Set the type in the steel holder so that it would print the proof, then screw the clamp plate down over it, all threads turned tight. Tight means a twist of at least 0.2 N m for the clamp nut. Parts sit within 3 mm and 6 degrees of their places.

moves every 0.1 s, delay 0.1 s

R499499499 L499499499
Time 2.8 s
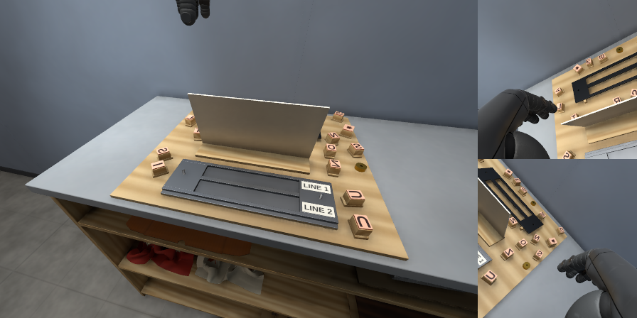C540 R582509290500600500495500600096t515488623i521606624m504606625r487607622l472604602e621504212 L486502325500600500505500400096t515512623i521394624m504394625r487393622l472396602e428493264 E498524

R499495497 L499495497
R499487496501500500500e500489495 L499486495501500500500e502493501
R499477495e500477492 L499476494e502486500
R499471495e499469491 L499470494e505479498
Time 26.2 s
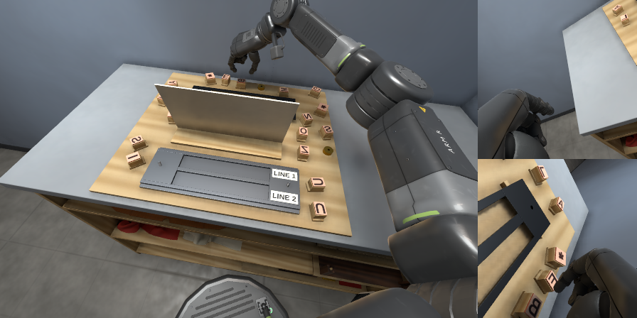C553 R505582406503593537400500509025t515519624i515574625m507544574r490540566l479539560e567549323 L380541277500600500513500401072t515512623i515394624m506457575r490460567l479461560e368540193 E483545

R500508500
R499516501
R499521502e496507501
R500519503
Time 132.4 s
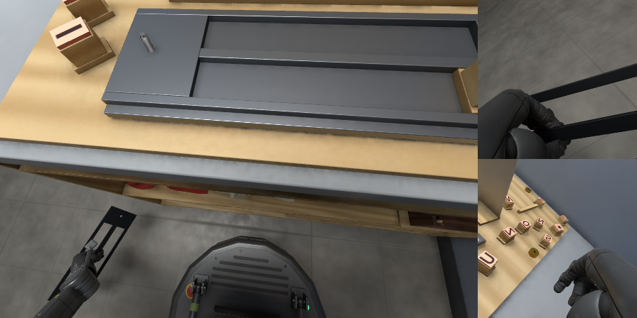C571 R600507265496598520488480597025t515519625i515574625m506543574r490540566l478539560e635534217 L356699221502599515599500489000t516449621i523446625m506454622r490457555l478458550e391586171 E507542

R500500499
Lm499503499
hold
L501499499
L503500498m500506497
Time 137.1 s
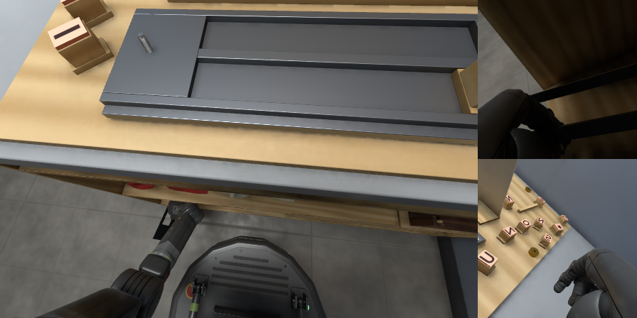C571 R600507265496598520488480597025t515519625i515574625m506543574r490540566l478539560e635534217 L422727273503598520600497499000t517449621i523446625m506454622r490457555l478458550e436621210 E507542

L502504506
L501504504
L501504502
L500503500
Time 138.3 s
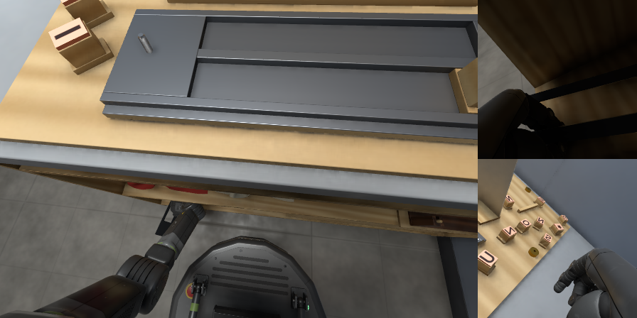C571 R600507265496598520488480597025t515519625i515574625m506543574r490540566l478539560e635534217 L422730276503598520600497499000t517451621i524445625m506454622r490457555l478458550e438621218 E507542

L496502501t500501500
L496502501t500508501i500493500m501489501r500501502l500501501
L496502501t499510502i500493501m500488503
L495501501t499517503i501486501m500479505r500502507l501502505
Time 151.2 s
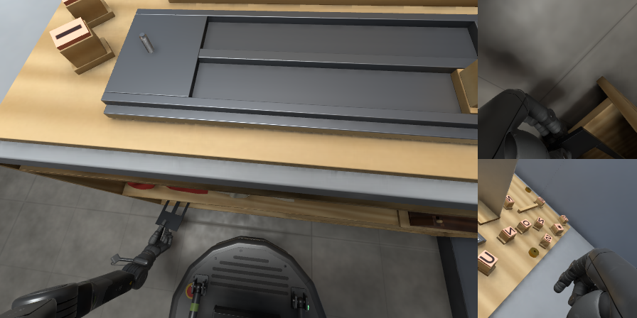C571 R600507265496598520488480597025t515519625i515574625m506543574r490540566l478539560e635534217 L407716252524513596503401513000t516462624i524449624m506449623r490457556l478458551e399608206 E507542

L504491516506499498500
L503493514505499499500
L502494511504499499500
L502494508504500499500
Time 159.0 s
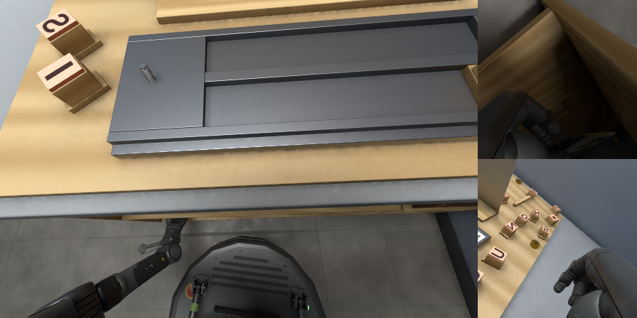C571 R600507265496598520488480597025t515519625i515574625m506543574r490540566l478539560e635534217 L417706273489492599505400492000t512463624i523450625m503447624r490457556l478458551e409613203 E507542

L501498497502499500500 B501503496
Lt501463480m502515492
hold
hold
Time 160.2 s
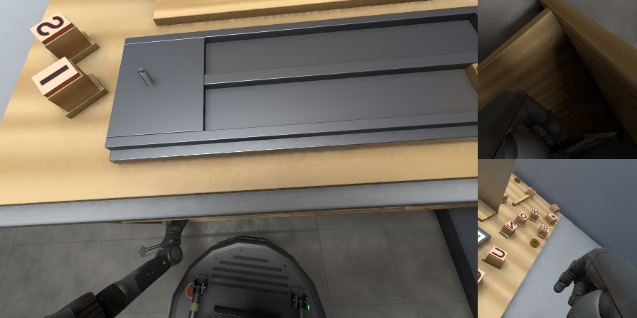C571 R600506265496598520488480597025t515519625i515574625m506543574r490540566l478539560e635534217 L417705272488491599505400492000t512463624i523450625m504447625r490457556l478458551e412614198 E507542

hold
Le504500499
Le508500494
Le511501490
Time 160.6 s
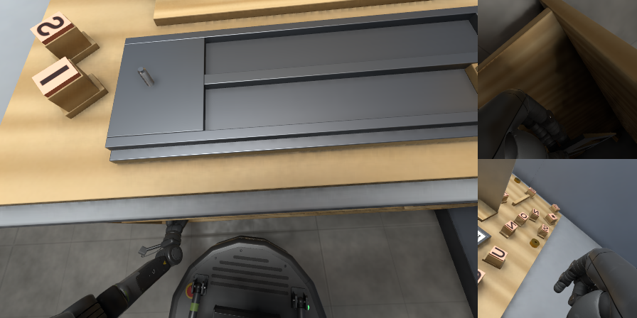C571 R600506265496598520488480597025t515519625i515574625m506543574r490540566l478539560e635534217 L417706272488491599505400492000t512463624i522450624m504447624r490457556l478458551e413614197 E507542

Le514502490
Le514501490
Le514501491
hold
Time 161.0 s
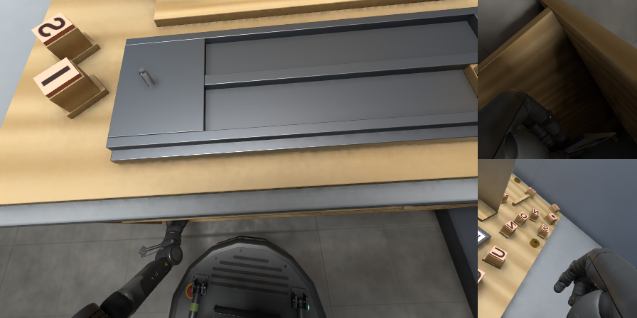C571 R600507265496598520488480597025t515519625i515574625m506543574r490540566l478539560e635534217 L417706272488491599505400492000t512463624i522450624m504447624r490457556l478458551e418615193 E507542

hold
hold
hold
L500498502
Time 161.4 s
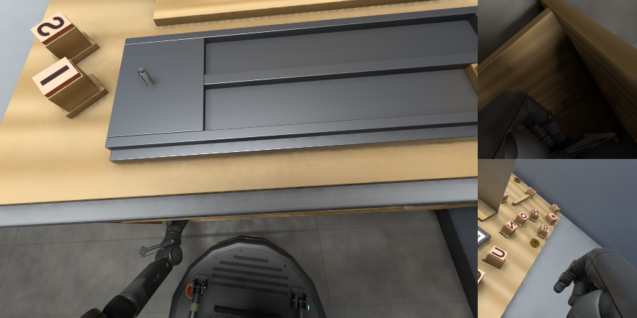C571 R600506265496598520488480597025t515519625i515574625m506543574r490540566l478539560e635534217 L417706272488491599505400492000t512463624i522450624m504447624r490457556l478458551e420615191 E507542

L500498505
L501498508
L501497511
L501497515502499500500
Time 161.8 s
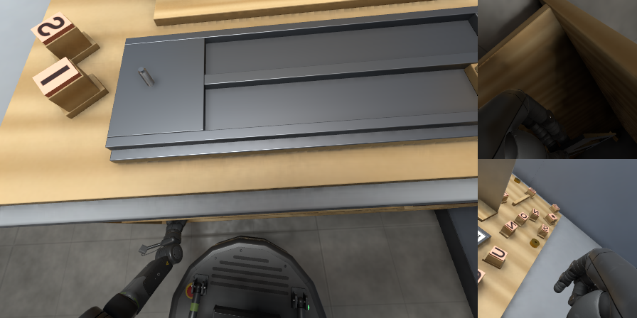C571 R600506265496598520488480597025t515519625i515574625m506543574r490540566l478539560e635534217 L417706273488491599505400492000t512463624i522450624m504447624r490457556l478458551e421615192 E507542

L502497518
L502498519503499500500
L502499520503498500500e510504515
L502499522503498499500e511504516
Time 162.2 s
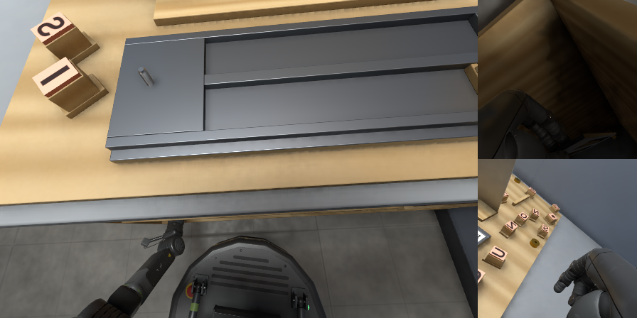C571 R600506265496598520488480597025t515519625i515574625m506543574r490540566l478539560e635534217 L418705281487490599506401491000t512463624i522449624m504447624r490457556l478458551e423617198 E507542

L502499522503498499500e509503517
L501499522503498500500t504463480i497517491m501516492e507503519
L502499521503498500500e507503519
L502499522503498500500m500515492e507502522
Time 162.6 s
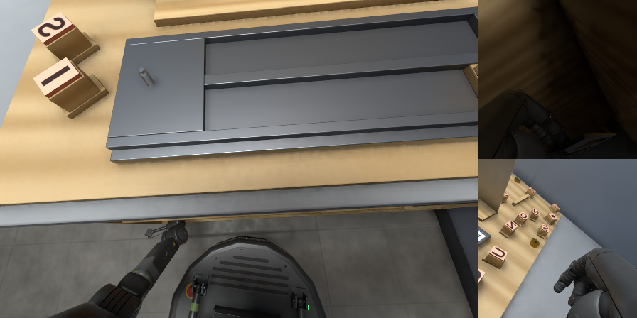C571 R600507265496598520488480597025t515519625i515574625m506543574r490540566l478539560e635534217 L418706289484488598505401489000t512463624i522450624m505447625r490457556l478458551e426619203 E507542

L501499522503498500500t505463480m498512494e507501523
L500499521e507501523
L500500518502499499500e506500521
L501500516m499517491e505500519
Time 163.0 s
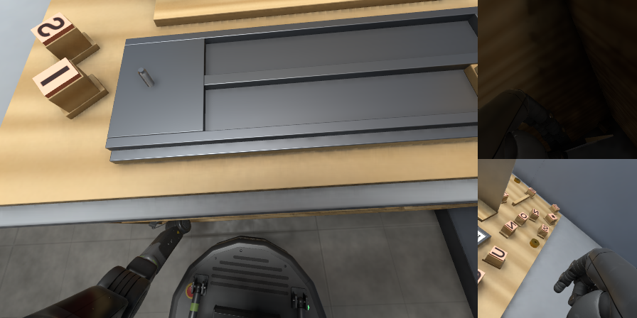C571 R600506265496598520488480597025t515519625i515574625m506543574r490540566l478539560e635534217 L419706299482487597506401487000t510463623i522450624m505445625r490457556l478458551e429620214 E507542

L500499513502499500500e505499516
L500499508e504499512
L500498506t508464480i497516492m497515493e503498509
L500498503e501498505
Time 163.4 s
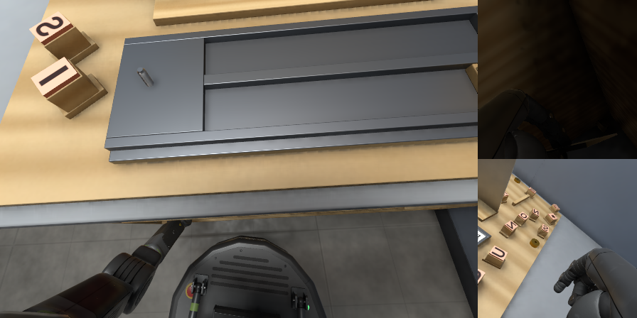C571 R600506265496598520488480597025t515519625i515574625m506543574r490540566l478539560e635534217 L419706303480486597505401487000t510462623i522450624m509445626r490457556l478458551e430620218 E507542

Le501499503
Lt510465481i497515492m495517491
Lt512466482i498514493m495519490
hold
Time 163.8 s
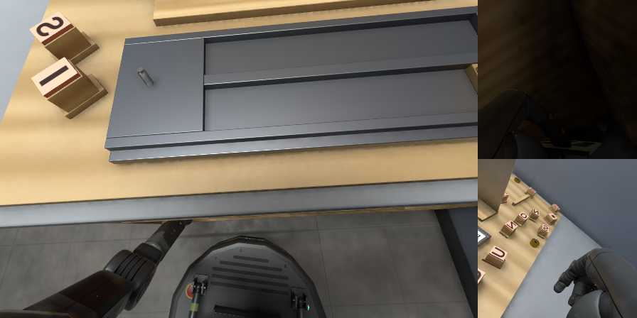C571 R600506265496598520488480597025t515519625i515574625m506543574r490540566l478539560e635534217 L418706304480486597505401487000t507460622i522453623m508442627r490457556l478458551e430620219 E507542

L501498499t516466482i498511494m498523487
L500497497501500499500t517465481i500511495m500524486
L500497495501499498500t518465481i501509496
L501496493500499497500i499511494m498523487
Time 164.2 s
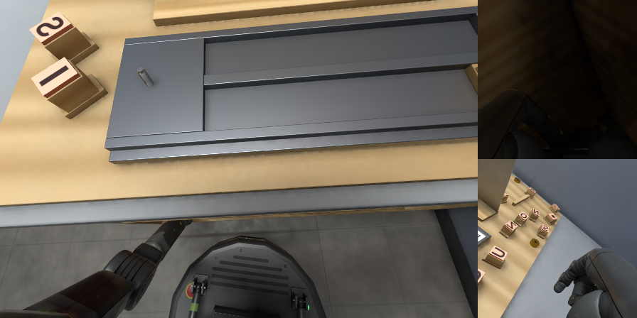C571 R600506265496598520488480597025t515519625i515574625m506543574r490540566l478539560e635534217 L419706304481486597505401487000t506461622i521452623m506443626r490457556l478458551e430620219 E507542

L502496492500499496500i494516491m497522487
L501497490500498495500
L501497490501498494500t517465480i494515491
L501497490501497493500i497513493m498523486
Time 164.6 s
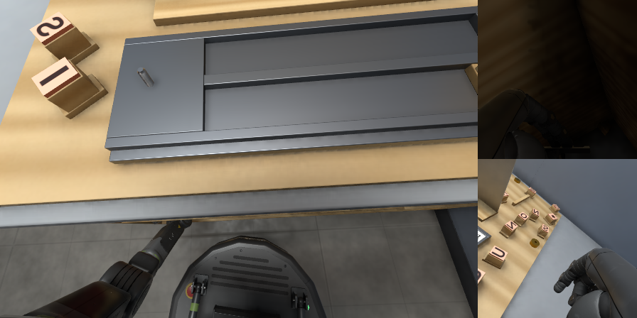C571 R600506265496598520488480597025t515519625i515574625m506543574r490540566l478539560e635534217 L419706300478489597501401489000t508461622i523453623m507443626r490457556l478458551e429620213 E507542

L501498490501497492500t519465480i497512494
L502498490501497491500
L502499491501498491500
L501499491502497491500t519464479i494515491m498524485
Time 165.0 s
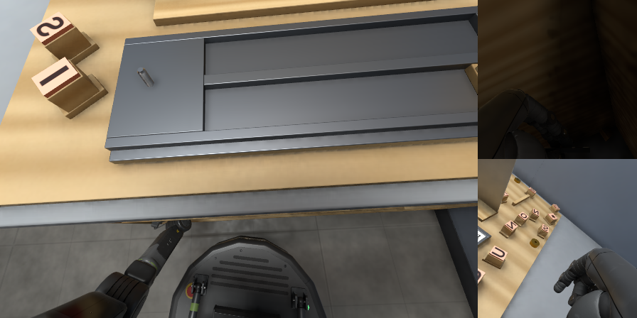C571 R600506265496598520488480597025t515519625i515574625m506543574r490540566l478539560e635534217 L420706296473492596490401489000t508461623i525453623m507443626r490457556l478458551e428619207 E507542

L501500492502497491500
L501500492502497491500t520464479i494514492
L502500493502497491500t521464479i497512494m498525485
L503499493502497491500
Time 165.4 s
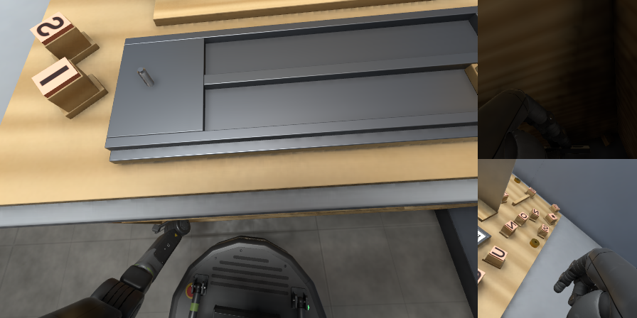C571 R600506265496598520488480597025t515519625i515574625m506543574r490540566l478539560e635534217 L420707293468496595479403488000t508461623i522453623m507443626r490457556l478458551e426619205 E507542

L502499493502497491500
L502500493503497491500
L502500494504496491500m498525484
L502500494504496491500
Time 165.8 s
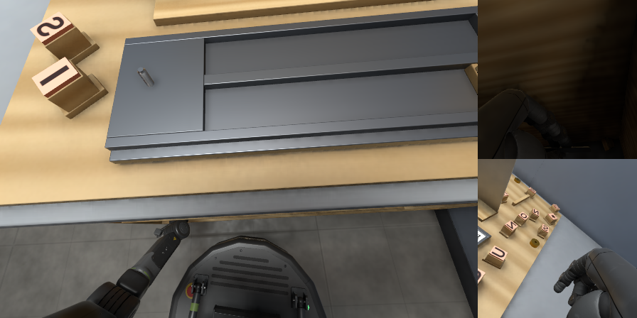C571 R600506265496598520488480597025t515519625i515574625m506543574r490540566l478539560e635534217 L421708290463499593467407486000t509461623i523452624m507443627r490457556l478458551e424618203 E507542

L503499494504497491500
L503499494504498492500m498526483
L503499496505498494500
L502498497506498496500
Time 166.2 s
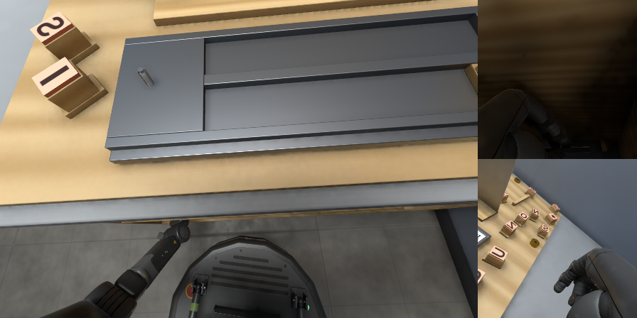C571 R600506265496598520488480597025t515519625i515574625m506543574r490540566l478539560e635534217 L422708287459500591457412481000t509461623i523452624m507443626r490457556l478458551e422618203 E507542

L502497498506498497500
hold
L501498499503499499500
L500498499m498527482
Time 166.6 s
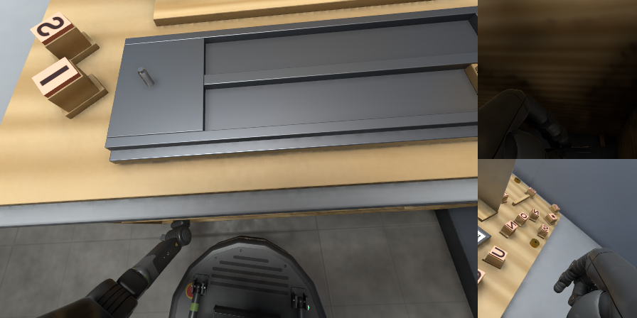C571 R600506265496598520488480597025t515519625i515574625m506543574r490540566l478539560e635534217 L422708287457497590454415475000t509461623i523452624m507443626r490457556l478458551e423618204 E507542

hold
hold
L498498501
L497498503502499499500
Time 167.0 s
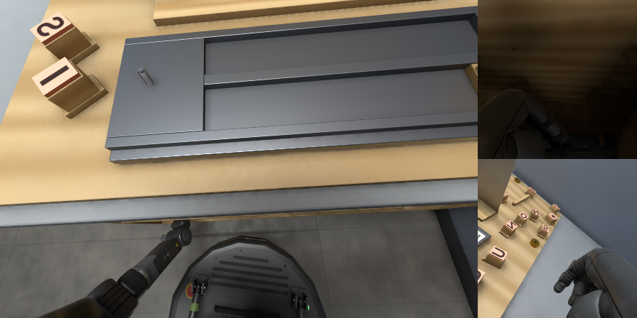C571 R600506265496598520488480597025t515519625i515574625m506543574r490540566l478539560e635534217 L423708286456497590454415475000t509461623i523452624m507443626r490457556l478458551e423618204 E507542

L495498505
L494498507502498499500t521465480i497512494m498528481
L491498509502497499500
L490498511502497498500i498511494m498528480
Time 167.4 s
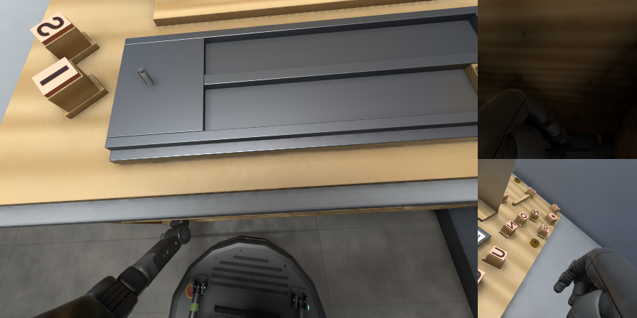C571 R600506265496598520488480597025t515519625i515574625m506543574r490540566l478539560e635534217 L421708288455497589453416474000t509461623i522452624m507443626r490457556l478458551e422618206 E507542

L489498514502497498500i500509496
L489498516502498497500
L490499515501498498500i499511495
L491498514501498498500
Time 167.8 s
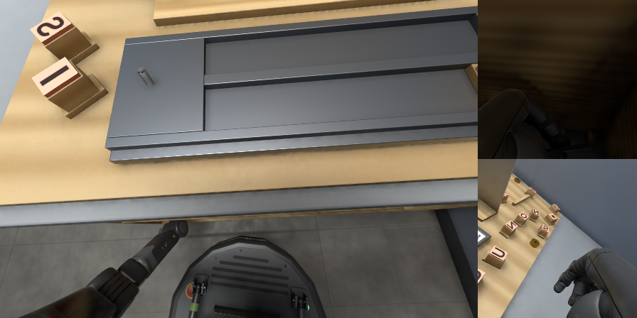C571 R600506265496598520488480597025t515519625i515574625m506543574r490540566l478539560e635534217 L416708294451498587452417471000t511461623i521450624m506444626r490457556l478458551e422618210 E507542

L492498512i498515493m498525483
L493498510502498499500t512464480i496518491m499521486
L495499507t504466482i495522489m499512492
L497498506501498500500t498468483i494524488m500506496
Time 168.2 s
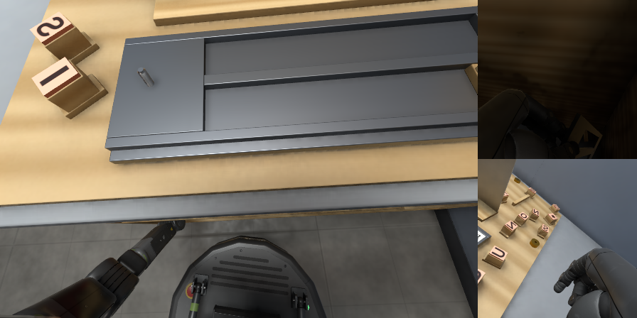C571 R600506265496598520488480597025t515519625i515574625m506543574r490540566l478539560e635534217 L413708298450499586451418471000t530461623i524445626m505457618r490457556l478458551e421618215 E507542

Lt496468483
L498498501
Lt494467483m500505498
hold
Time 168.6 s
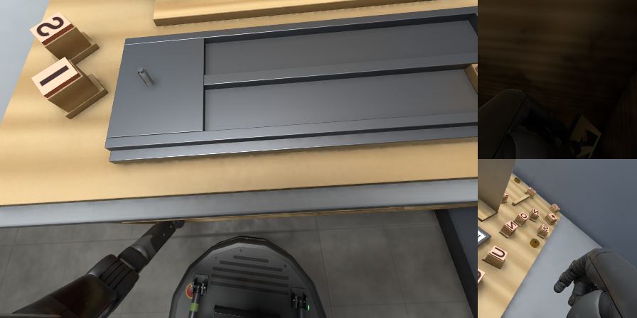C571 R600506265496598520488480597025t515519625i515574625m506543574r490540566l478539560e635534217 L412708300450500586450418471000t530461623i524445626m505457618r490457556l478458551e421618216 E507542

Lt492467483m500504499
hold
L500499501501499501500t491467483i494523489
L500500501501500502500i495522489
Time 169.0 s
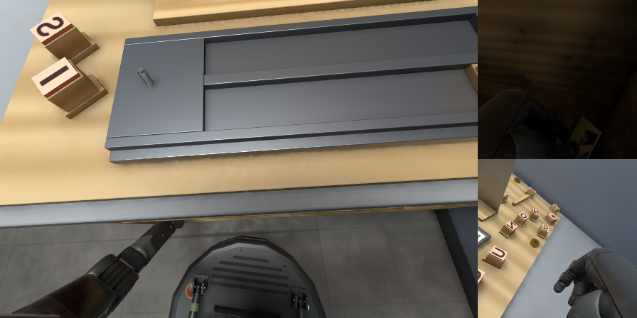C571 R600506265496598520488480597025t515519625i515574625m506543574r490540566l478539560e635534217 L412708300450499587450418471000t528461623i524445626m506456620r490457556l478458551e421618216 E507542

L501501501500500503500t490467482i494523488m499505497
L502501501500500505500
L503502501499501506500t490467482m499503498
L502502501499502506500m499502499
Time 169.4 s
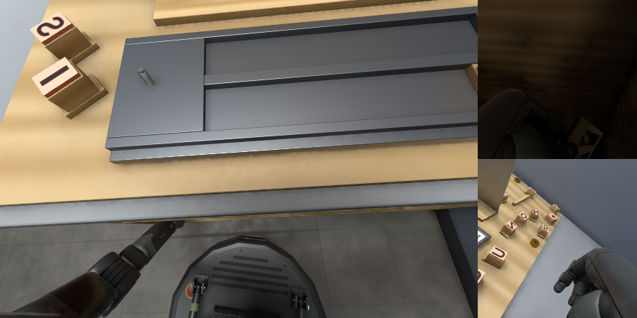C571 R600506265496598520488480597025t515519625i515574625m506543574r490540566l478539560e635534217 L413709300452499588453416473000t526461623i523445626m507455620r490457556l478458551e422618218 E507542

L502502502498502506500
L502502502498503507500t489466482m499505499
L502502501498503508500
L501501500497503508500
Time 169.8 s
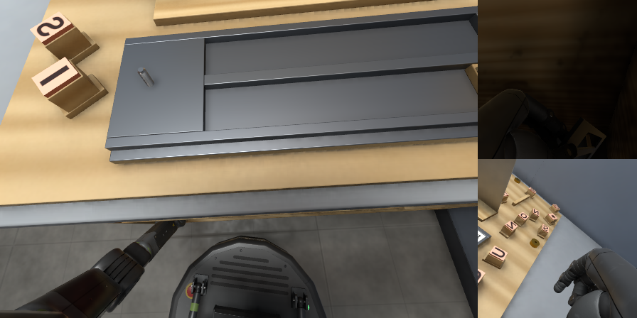C571 R600506265496598520488480597025t515519625i515574625m506543574r490540566l478539560e635534217 L414711301456498590459411478000t524461623i524446626m506453621r490457556l478458551e424618220 E507542

L501501499497503507500t489466481i495521489m501508496
L500500499497503507500
L501501498496503508500
L501500498496503508500t488466481m500507497
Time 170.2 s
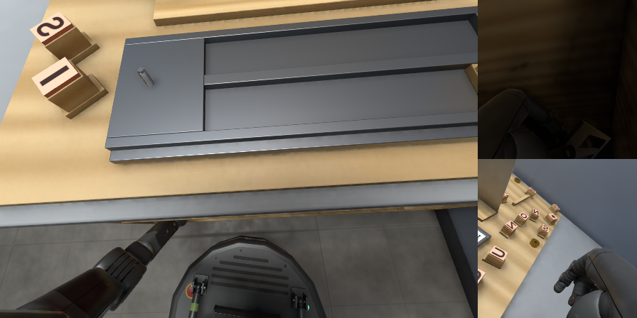C571 R600506265496598520488480597025t515519625i515574625m506543574r490540566l478539560e635534217 L414711301462498592468407484000t522462624i523447625m506452622r490457556l478458551e425619220 E507542

L501500497496503507500
L500499498497503507500m499505498
L500499498497502507500
L500498498496502508500
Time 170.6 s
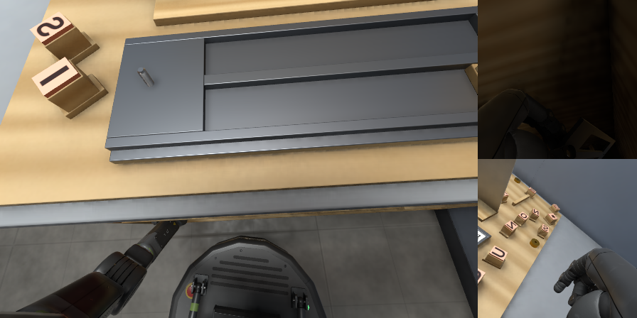C571 R600506265496598520488480597025t515519625i515574625m506543574r490540566l478539560e635534217 L415712300467499595479403492000t522462624i523447625m506452623r490457556l478458551e425619217 E507542

L500499497496502508500
L499499497497502507500
L500499497497502507500
L500499497497502506500
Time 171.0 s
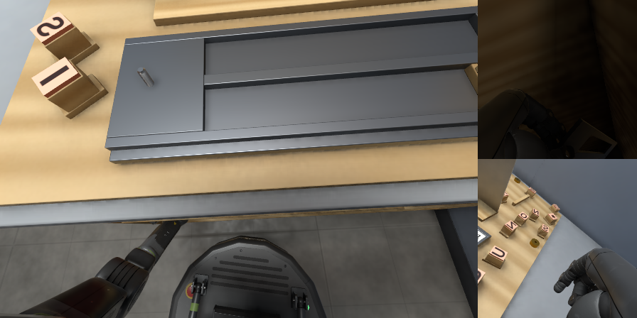C571 R600506265496598520488480597025t515519625i515574625m506543574r490540566l478539560e635534217 L415712300470501595488401498000t521462624i522447625m506452623r490457556l478458551e427619215 E507542

L500499497498502505500
L500499498499501504500
L500499499499500503500
L500499499499500502500
